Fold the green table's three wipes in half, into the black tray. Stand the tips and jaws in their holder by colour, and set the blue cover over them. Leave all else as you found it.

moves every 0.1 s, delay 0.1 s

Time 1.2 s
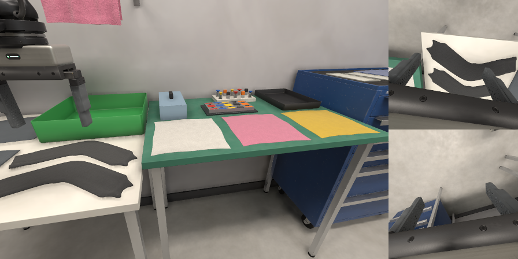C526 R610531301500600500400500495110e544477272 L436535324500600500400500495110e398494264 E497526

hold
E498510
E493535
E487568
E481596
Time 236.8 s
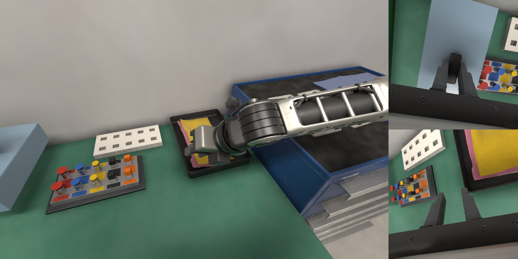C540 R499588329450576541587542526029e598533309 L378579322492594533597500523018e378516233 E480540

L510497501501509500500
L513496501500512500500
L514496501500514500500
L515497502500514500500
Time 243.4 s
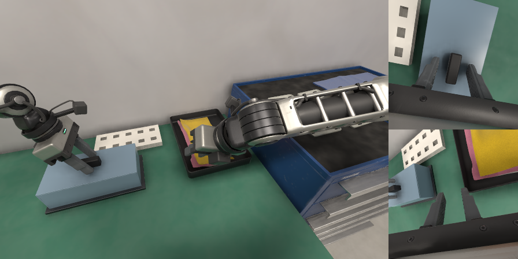C540 R499588329450576541587542526029e598533309 L430597328532594510529500404050e388528257 E480540

R500500500500500500504 L500499500500500500504
R501497499 L500496500
R502493498499499498515 L499490499500500500512
R502488496497498496500 L497480499
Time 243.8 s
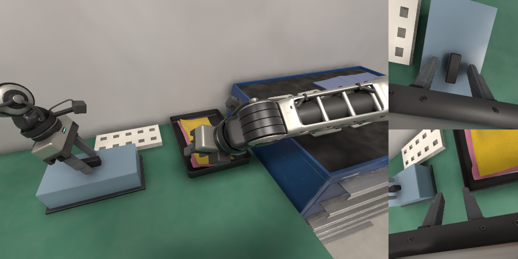C540 R500587329451577541587542526046e598532309 L430595328532594510529500404065e388527257 E480540

R503483494495498495515 L495473498500499500511
R504480493494498495500 L493469497500495500500
R504479493495498494512 L491468495500492500509
R504480493495497494500e497483500 L489469490500489500500e492482482
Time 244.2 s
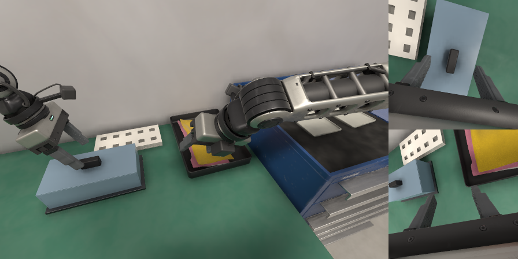C540 R501580327455582535589538526063e598528309 L428585328532594511532500405077e386523254 E480540

R504480493495497495511 L488471485500486500508
R504481493495498495500 L486472480500485500500
R503482493495498495512 L484474475500485500508
R503483494496498495500 L482476469499486500500
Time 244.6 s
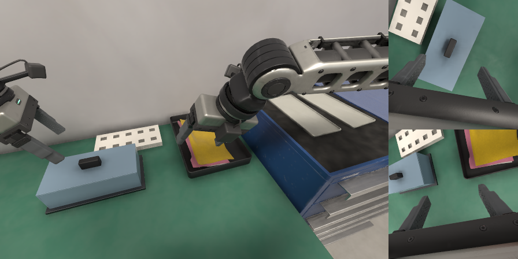C540 R503571324460588527591533527086e597522309 L423572321529594517550501413094e382516244 E480540

R504485495496498495509 L482479465499486500506
R503487495496498496500 L483483465500487500500
R502490496496498496503 L484487468500489499500
R501494498497499497500 L488492476499492499500
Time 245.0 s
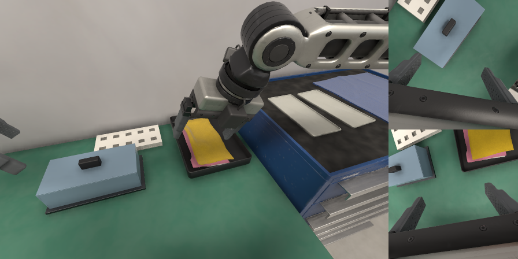C540 R504564321466592519592528528110e594517309 L414562305525594524569501427108e375516223 E480540

R501497499 L492496486499496500500
L497498494
L500499498500499500500
R500500500
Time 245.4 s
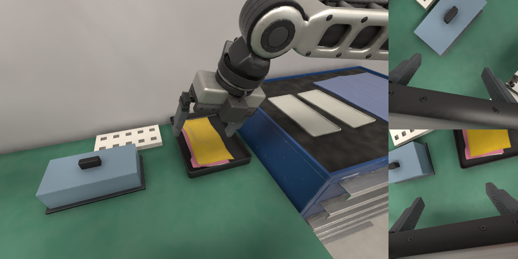C540 R505563320468593517592526528110e594517309 L412560300523594525573500432108e375517218 E480540

hold
hold
hold
hold
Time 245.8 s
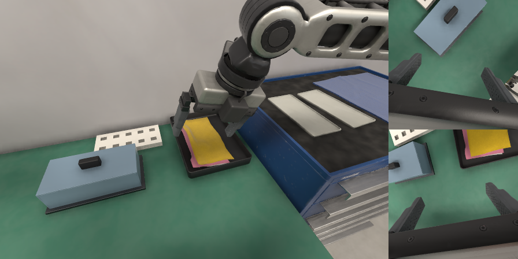C540 R505563320468593518592526528110e594517309 L412560300523594525574500432108e375517218 E480540

hold
hold
hold
hold
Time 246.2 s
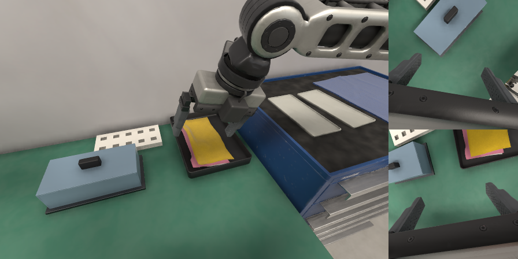C540 R505563320468593518592526528110e594517309 L412560300523594525573500432108e375517218 E480540

done
